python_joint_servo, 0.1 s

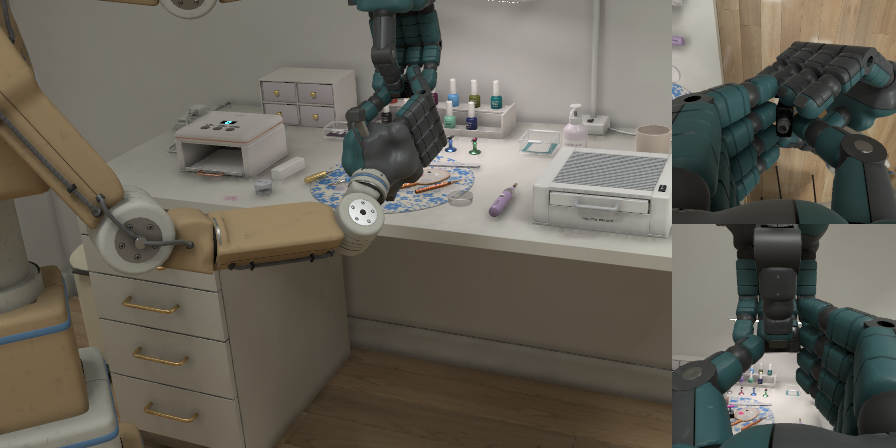R joints 24 0 60 134 -53 -39, 676 -18 301, 59 67 45, 72 -69 6, 35, tips 0 -34 180, 43 26 184, 14 26 184, -14 26 184, -43 26 184. L joints 76 0 40 22 -108 74, 677 -3 332, -2 -15 -99, -66 -74 12, 13, tips 0 21 180, 43 -17 183, 14 -17 183, -14 -17 183, -43 -17 183. Torso joints 582. Camera 142 -1369 719, 26 88 -40, 94 -32 -9
right.servo_j([0.419, 0.003, 1.042, 2.332, -0.933, -0.681])
right.gripper.move(0.035)
right.move_thumb(0.000, -0.034, 0.180)
right.move_index(0.043, 0.026, 0.184)
right.move_middle(0.014, 0.026, 0.184)
right.move_ring(-0.014, 0.026, 0.184)
right.move_little(-0.043, 0.026, 0.184)
left.servo_j([1.334, -0.004, 0.700, 0.382, -1.888, 1.288])
left.gripper.move(0.013)
left.move_thumb(0.000, 0.021, 0.180)
left.move_index(0.043, -0.017, 0.183)
left.move_middle(0.014, -0.017, 0.183)
left.move_ring(-0.014, -0.017, 0.183)
left.move_little(-0.043, -0.017, 0.183)
torso.move(0.582)

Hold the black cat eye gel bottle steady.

right.servo_j([0.419, 0.003, 1.042, 2.331, -0.933, -0.682])
right.gripper.move(0.032)
right.move_index(0.043, 0.021, 0.184)
right.move_middle(0.014, 0.029, 0.183)
right.move_ring(-0.014, 0.021, 0.184)
right.move_little(-0.043, 0.021, 0.184)
left.servo_j([1.335, -0.004, 0.698, 0.383, -1.886, 1.288])
left.gripper.move(0.000)
left.move_thumb(0.000, 0.012, 0.177)
left.move_index(0.043, -0.012, 0.181)
left.move_middle(0.014, -0.013, 0.181)
left.move_ring(-0.014, -0.013, 0.181)
left.move_little(-0.043, -0.012, 0.181)
